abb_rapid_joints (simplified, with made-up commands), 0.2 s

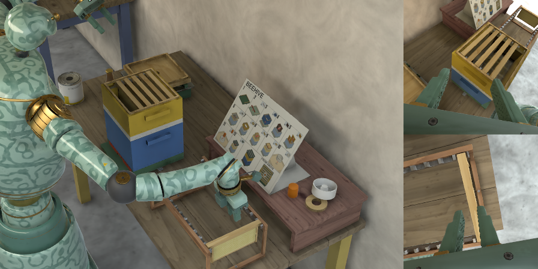R joints 54 75 -38 70 111 -100 19, 480 -620 241, 17 1 -99, 1 -100 0, 20. L joints 86 78 -54 118 135 -74 0, 476 250 458, 38 -66 -64, -87 -50 0, 62. Torso joints 271. Base. Camera -294 -1726 1664, 39 66 -64, 86 -51 0
T_ROB_R: MoveAbsJ [53.8,75.4,-38.1,69.9,110.6,-99.5,19.3], v10, fine, tool0;
T_ROB_R: g_MoveTo 20.3;
T_ROB_L: MoveAbsJ [85.8,78.0,-54.4,118.4,135.0,-74.0,0.3], v10, fine, tool0;
T_ROB_L: g_MoveTo 62.2;
Set_torso [270.6];
Set_base [0.0,0.0,0.0];

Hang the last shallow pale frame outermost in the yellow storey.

T_ROB_R: MoveAbsJ [53.5,75.3,-38.1,69.9,110.2,-99.0,19.1], v10, fine, tool0;
Set_base [0.2,0.0,0.0];
